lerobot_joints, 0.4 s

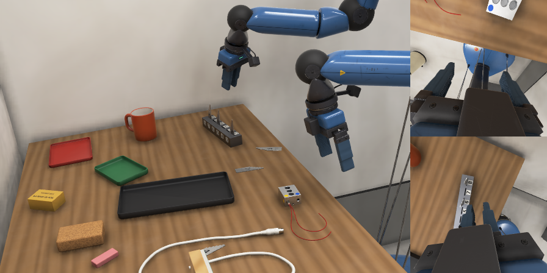R joints 6 11 89 -17 -87 41, 543 -333 155, 18 -32 -93, -76 -65 7, 20. L joints -17 -3 97 0 -106 27, 357 130 95, -20 6 -98, 17 -98 -9, 94. Torso joints 831. Base. Camera 680 1139 628, -3 -92 -40, -99 8 -11
{"right_j1.pos": 6.3, "right_j2.pos": 11.0, "right_j3.pos": 88.7, "right_j4.pos": -17.3, "right_j5.pos": -86.6, "right_j6.pos": 41.2, "right_grip.pos": 21, "left_j1.pos": -17.0, "left_j2.pos": -3.1, "left_j3.pos": 96.5, "left_j4.pos": 0.2, "left_j5.pos": -105.7, "left_j6.pos": 27.3, "left_grip.pos": 100, "t1.pos": 830.9, "forward.pos": 0.0, "left.pos": 0.0, "turn_left.pos": 0.0}

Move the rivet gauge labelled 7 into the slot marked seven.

{"right_j1.pos": 0.4, "right_j2.pos": 16.5, "right_j3.pos": 76.1, "right_j4.pos": -25.6, "right_j5.pos": -82.0, "right_j6.pos": 64.9, "right_grip.pos": 21, "left_j1.pos": -17.0, "left_j2.pos": -2.8, "left_j3.pos": 96.1, "left_j4.pos": 0.1, "left_j5.pos": -106.0, "left_j6.pos": 27.3, "left_grip.pos": 100, "t1.pos": 830.9, "forward.pos": 0.2, "left.pos": -0.1, "turn_left.pos": 0.0}
